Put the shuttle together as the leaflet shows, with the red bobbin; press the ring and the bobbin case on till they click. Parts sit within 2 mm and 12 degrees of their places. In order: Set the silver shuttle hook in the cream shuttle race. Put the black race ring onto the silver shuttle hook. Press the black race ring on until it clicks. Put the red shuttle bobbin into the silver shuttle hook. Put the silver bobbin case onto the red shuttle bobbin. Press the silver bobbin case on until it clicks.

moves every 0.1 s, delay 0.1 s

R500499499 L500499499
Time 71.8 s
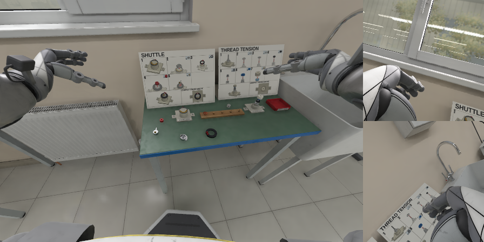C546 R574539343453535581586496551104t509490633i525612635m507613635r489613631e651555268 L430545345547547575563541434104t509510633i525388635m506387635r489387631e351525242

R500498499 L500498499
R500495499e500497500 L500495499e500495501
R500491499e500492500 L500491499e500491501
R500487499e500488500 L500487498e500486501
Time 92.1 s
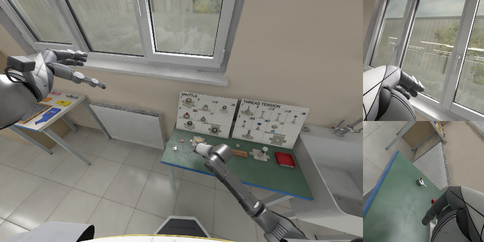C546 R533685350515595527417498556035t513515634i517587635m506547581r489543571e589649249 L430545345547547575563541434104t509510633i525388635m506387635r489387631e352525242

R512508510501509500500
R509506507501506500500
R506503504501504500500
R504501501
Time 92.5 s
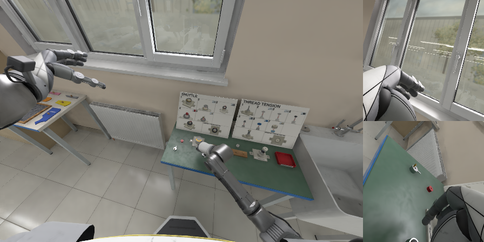C546 R537688353518595525423497564035t513515634i517587635m506547581r489543571e586650248 L430546345547547575563541434104t509510633i525388635m506387635r489387631e352525242

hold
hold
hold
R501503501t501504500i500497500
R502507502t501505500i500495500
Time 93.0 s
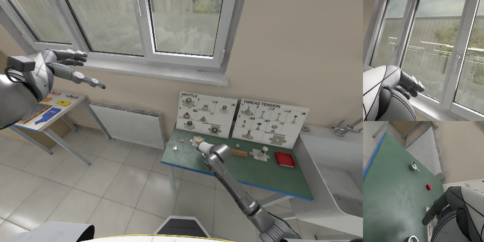C546 R537688353518595526424497565035t513515634i517586635m506547581r489543571e586650248 L430545345547547575563541434104t509510633i525388635m506387635r489387631e352525242

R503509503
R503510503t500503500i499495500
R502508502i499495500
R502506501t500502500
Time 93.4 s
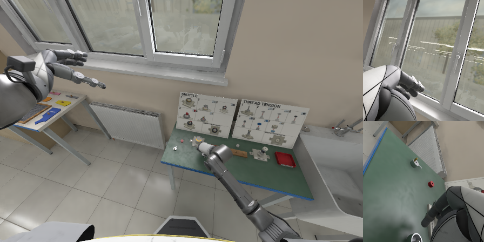C546 R538693355518595525424497565027t514520634i516581635m506547581r489543571e585650249 L430546345547547575563541434104t509510633i525388635m506387635r489387631e352525242

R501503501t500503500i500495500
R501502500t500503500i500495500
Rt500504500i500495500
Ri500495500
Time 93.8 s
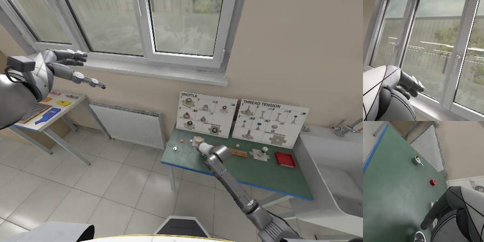C546 R538695355518595526424497565022t514523634i516575635m507547580r489543571e585650249 L430546345547547575563541434104t509510633i525388635m506387635r489387631e352525242

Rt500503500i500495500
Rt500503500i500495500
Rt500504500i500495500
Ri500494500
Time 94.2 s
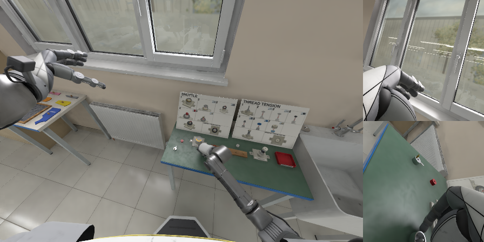C546 R538695355518595526424497565016t515527634i516570636m507547580r489543571e585650249 L430545345547547575563541434104t509510633i525388635m506387635r489387631e352525242

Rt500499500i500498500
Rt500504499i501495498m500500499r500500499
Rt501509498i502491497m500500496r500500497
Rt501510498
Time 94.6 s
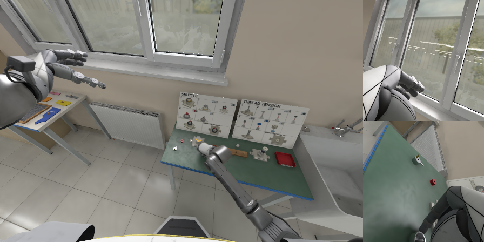C546 R538694355518595526424497565015t515526634i517568636m507547580r489543571e585650249 L430546345547547575563541434104t509510633i525388635m506387635r489387631e352525242

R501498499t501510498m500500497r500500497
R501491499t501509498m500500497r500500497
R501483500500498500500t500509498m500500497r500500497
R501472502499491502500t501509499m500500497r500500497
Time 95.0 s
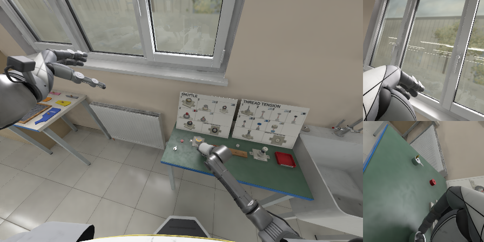C546 R538692355518595526423497564013t515528634i517567635m507547575r489544567e587649250 L430546345547547575563541434104t509510633i525388635m506387635r489387631e352525242

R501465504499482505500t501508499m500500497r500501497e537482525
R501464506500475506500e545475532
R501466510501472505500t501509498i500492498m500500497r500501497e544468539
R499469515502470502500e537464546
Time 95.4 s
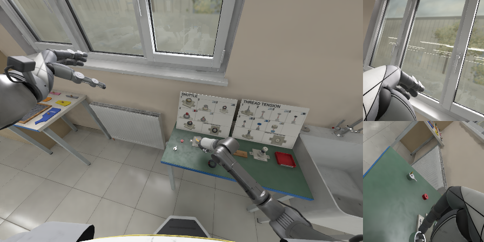C546 R538678358505595529409493540013t515528634i517567635m507548572r489544563e603639262 L430545345547547575563541434104t509510633i525388635m506387635r489387631e352525242

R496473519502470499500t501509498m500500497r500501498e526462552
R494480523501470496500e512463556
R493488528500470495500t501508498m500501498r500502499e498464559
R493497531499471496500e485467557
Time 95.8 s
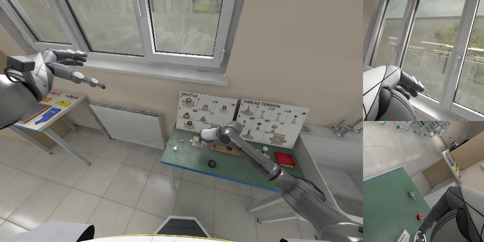C546 R535669367495595532400496497013t515528634i516568636m507548569r489546561e609624285 L430545345547547575563541434104t509510633i525388635m506387635r489387631e351525242

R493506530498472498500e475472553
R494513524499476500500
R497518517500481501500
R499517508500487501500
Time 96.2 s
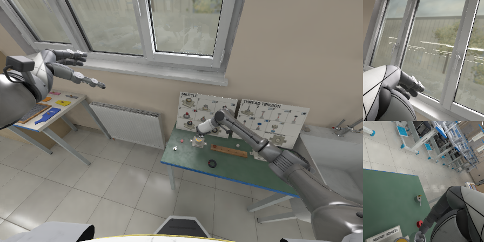C546 R532672378487595528407498463014t515528634i516568636m507549568r489547560e601616299 L430545345547547575563541434104t509510633i525388635m506387635r489387631e352525242

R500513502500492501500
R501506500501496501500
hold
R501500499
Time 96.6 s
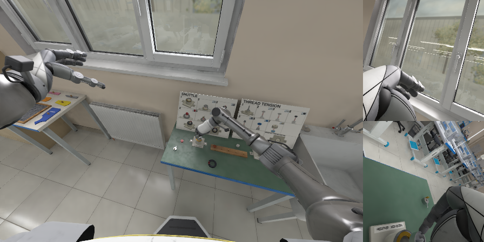C546 R532678380482595526413497450014t515528634i516568636m507549568r489547560e595615304 L430545345547547575563541434104t509510633i525388635m506387635r489387631e352525241

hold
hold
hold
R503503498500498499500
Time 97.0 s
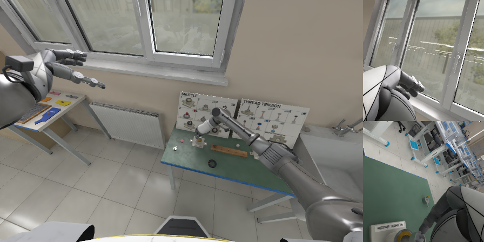C546 R532678380482595526413497450014t515528634i516568636m507549568r489547560e595615304 L430545345547547575563541434104t509510633i525388635m506387635r489387631e352525242

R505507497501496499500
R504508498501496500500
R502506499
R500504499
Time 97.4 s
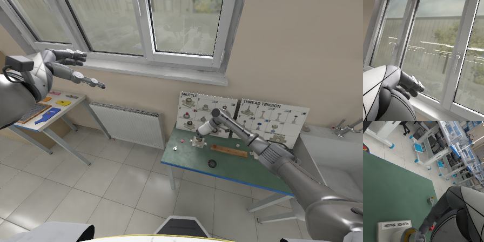C546 R533682380481595526416498446014t515528634i516568636m507549568r489547560e593615305 L430545345547547575563541434104t509510633i525388635m506387635r489387631e352525242

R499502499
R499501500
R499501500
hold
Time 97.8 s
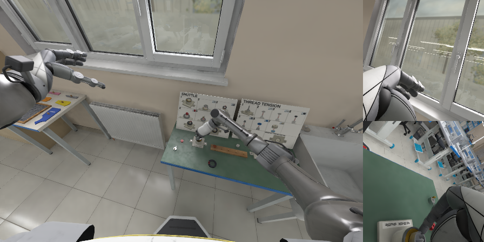C546 R532683380481595526416498446014t515528634i516568636m507549568r489547560e592615305 L430545345547547575563541434104t509510633i525388635m506387635r489387631e352525242

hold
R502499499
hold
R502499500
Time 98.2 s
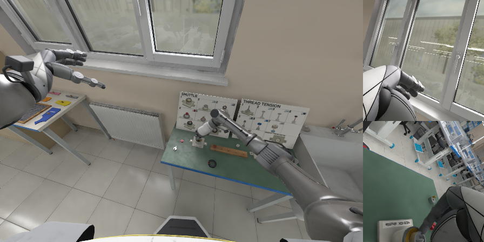C546 R532683380481595526416498446014t515528634i516568636m507549568r489547560e592615305 L430545345547547575563541434104t509510633i525388635m506387635r489387631e352525242

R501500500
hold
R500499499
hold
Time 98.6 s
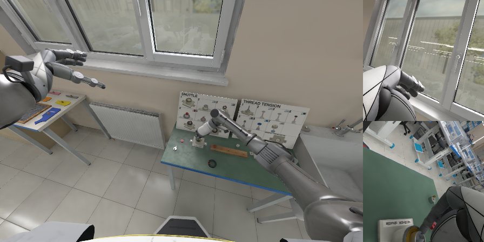C546 R532684381481595526416498446013t515528634i516568636m507549568r489547560e592615306 L430545345547547575563541434104t509510633i525388635m506387635r489387631e352525242

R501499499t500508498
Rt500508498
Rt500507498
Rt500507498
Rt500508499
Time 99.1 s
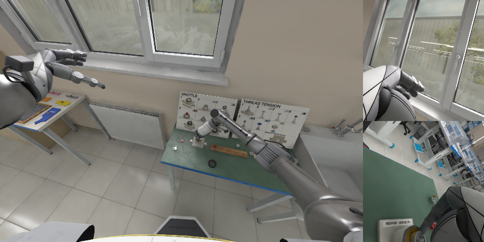C546 R532684381481595526416498446014t515528634i516568636m507549568r489547560e592615306 L430545345547547575563541434104t509510633i525388635m506387635r489387631e352525242

Rt500506499i501493498
Rt500502500i500498500
Rt500500499i500501500
Rt500499500
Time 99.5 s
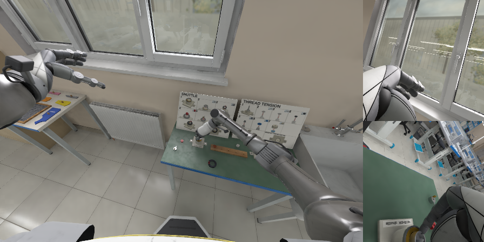C546 R532684381481595526416498446014t515528634i516568636m507549568r489547560e592615306 L430545345547547575563541434104t509510633i525388635m506387635r489387631e352525242

Rt500499500
R501497498t500499500i500501500
R501495498t500497500i500503500
R501491498t499493500i500508500m500499503r500499503
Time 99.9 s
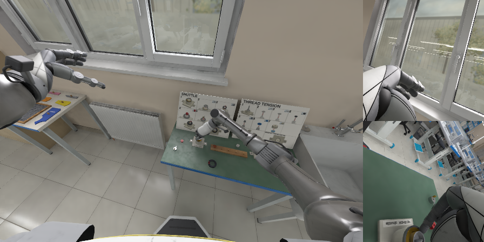C546 R532683380481595526416498446016t515527634i516570636m507549568r489547560e592615305 L430545345547547575563541434104t509510633i525388635m506387635r489387631e352525242

R502486497500499500500t499490500i500512499m500498505r500497506
R505478491501496498500t499490500i500512499m500498508r500497507
R508472483502492496500t499494500i500508500m500499508r500498507
R512475476503489494500t500498500m500501506
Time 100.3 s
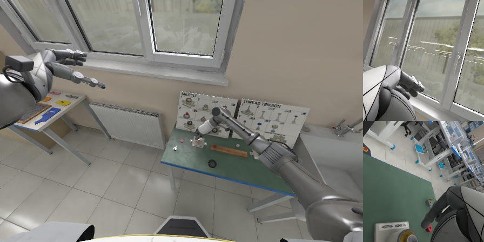C546 R533677379482595526417499444030t513518634i516581635m507546573r489544566e596614305 L430545345547547574563541434104t509510633i525388635m506387635r489387631e352525241

R514482471504487491500t500501500r500500503
R514490470504486490500t500502500m500501502
R514494472504486489500m500500501r500500501
R513498472503486489500
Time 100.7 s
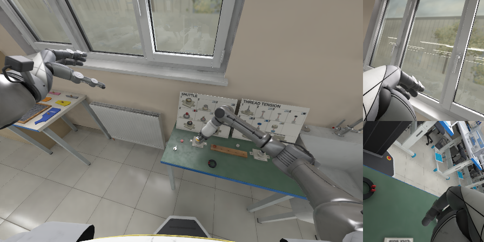C546 R539669367489595530431515429033t513516634i516585636m507547580r489544571e608611300 L430545345547547575563541434104t509510633i525388635m506387635r489387631e351526242

R513500472502486490500
R514503471500485493500
R514505470498483496500
R514508472495483499500
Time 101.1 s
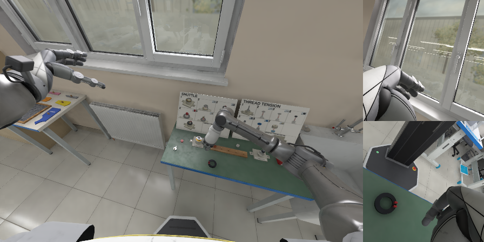C546 R544669357495595532448525418033t513517634i516585636m507547580r489543571e613609298 L430545345547547575563541434104t509510633i525388635m506387635r489387631e352525242

R513510475492484503500
R510512479491486506500
R508514481491487507500
R506517483491487508500
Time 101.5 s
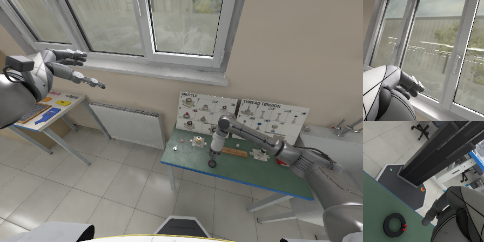C546 R549674345483597519470514406033t513517634i516585636m507547580r489543571e616609295 L430545345547547575563541434104t509510633i525388635m506387635r489387631e351525242

R504519486491488508500
R501520489492490507500
R498520493495492505500
R497517496497494503500
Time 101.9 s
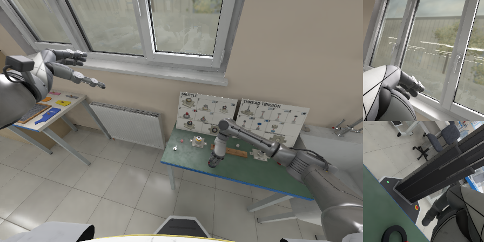C546 R550681340472596505484501401033t513517634i516585636m507547580r489543571e613612295 L430545345547547575563541434104t509510633i525388635m506387635r489387631e351525242

R498512498499496502500
R499505499
R500501499
hold
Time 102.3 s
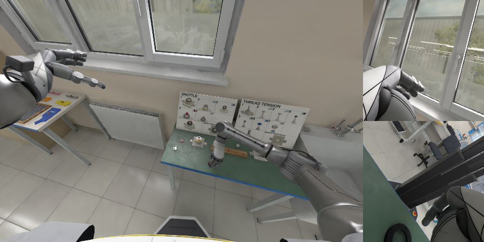C546 R549687339468595501491497400033t513517634i516585636m507547580r489543571e609614296 L430545345547547575563541434104t509510633i525388635m506387635r489387631e352525242

hold
R499505499t500502500i500496500
R497511500t501503500i500495500
R496514500500499500500i500495500
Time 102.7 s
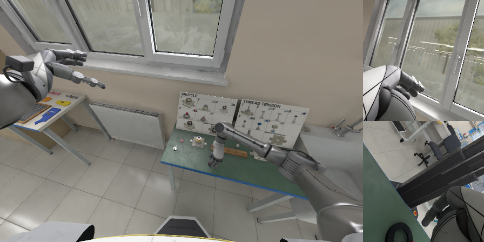C546 R548689339468595501490497400031t513518634i516583636m507547580r489543571e609615296 L430545345547547575563541434104t509510633i525388635m506387635r489387631e351525242

R496512499t501503501i500494500
R497508499i500494500
R499504499t501503500i500494500
R500501499t501505500i500494500
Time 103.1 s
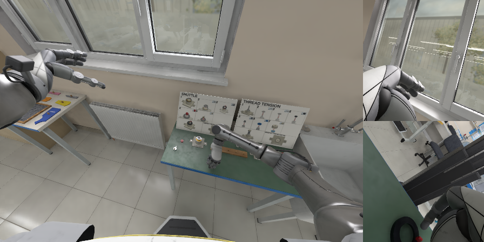C546 R546693339468595500491497400023t514521634i517575636m507547580r489543571e605617296 L430545345547547575563541434104t509510633i525388635m506387635r489387631e352525242

Rt501505500i500494500
Rt501505500i500494500
Rt501505500i500494500
Rt501505500i500494500
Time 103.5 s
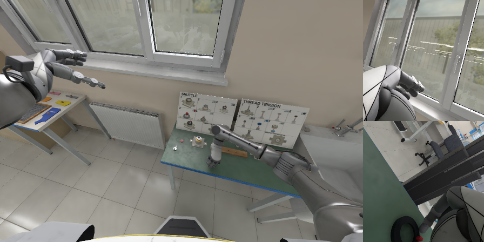C546 R546694339468595500491497400015t515527634i517568636m507547580r489543571e605617296 L430545345547547575563541434104t509510633i525388635m506387635r489387631e352525242

Rt501505500i501493500
Rt501505500i501493500
Rt501506500i501492500
Rt501506500i501491499
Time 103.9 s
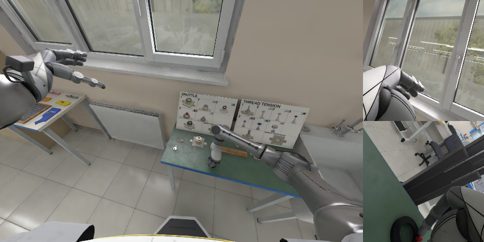C546 R546693339468595500491497400008t515531635i517564637m507547580r489543571e605617296 L430545345547547575563541434104t509510633i525388635m506387635r489387631e352525242

Rt501504500
Rt500505498i501492497m500500499
Rt501508498i502491497m500500497r500500497
Rt501508498m500500496
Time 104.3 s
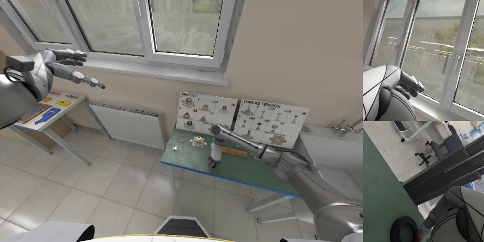C546 R546693339468595500491498400004t516533635i517559636m507547579r489543571e605617296 L430545345547547575563541434104t509510633i525388635m506387635r489387631e352525242

Rt501509498i502490497r500500497
R501499499t501509498i501490497m500500497r500500497
R501493499t501509498m500500497r500500497
R500485500500502499500t501508498i501492497m500500497r500500497
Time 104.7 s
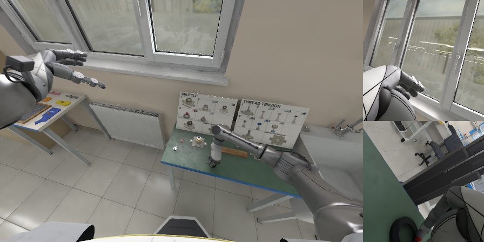C546 R546692339468595500491497400004t516533635i517559636m507547574r489544566e606617296 L430545345547547574563541434104t509510633i525388635m506387635r489387631e352525242

R498476503501508496500t501507498i501493498r500501498
R497470506503515494500
R496470510506521492500r500501500e515489498
R494474514508524491500
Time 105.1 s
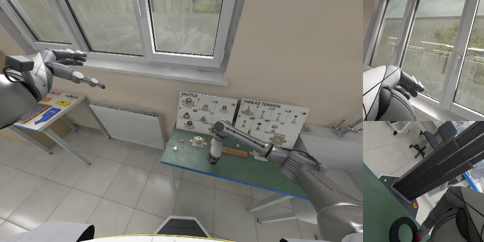C546 R545681342478597511471504404004t516533634i517559637m507547573r489544564e611613295 L430545345547547575563541434104t509510633i525388635m506387635r489387631e352525242

R493478518508526493500
R493482519508527496500i501492497
R492486521507527500500t501508498i502491497
R492489523506527504500t501509498m500500499r500500499
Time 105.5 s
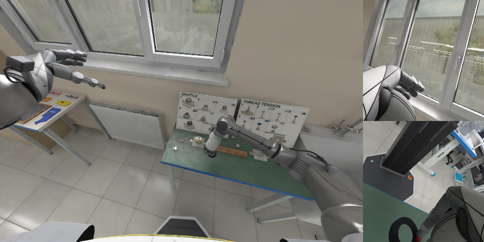C546 R543674350492596526441516421004t516533634i517559636m507547573r489545565e614612294 L430545345547547575563541434104t509510633i525388635m506387635r489387631e352525242

R493492524504527506500t501509498r500501499
R494494525502527508500t501509498i501491497m500501498
R494495526500527510500t501509498r500501499
R493497526499527510500
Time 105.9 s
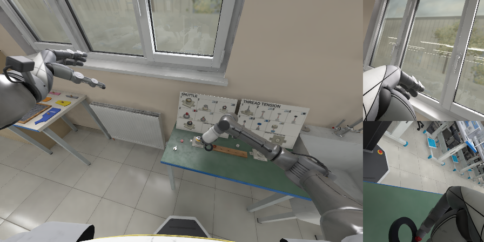C546 R539671363495595531411510456004t516533634i518559636m507548571r489546563e612616291 L430545345547547575563541434104t509510633i525388635m506387635r489387631e352525242

R493499528498527509500
R492501529498527507500
R492503530499527505500
R491505530500527503500
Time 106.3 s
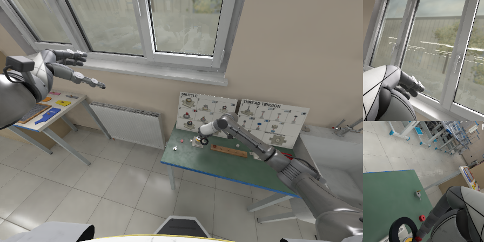C546 R535671376497596529400499494004t516533635i517559636m507548571r489546563e606621291 L430545345547547575563541434104t509510633i525388635m506387635r489387631e351525242

R491508526501523501500
R492511521503518500500
R495512514503512499500
R498511507503508499500
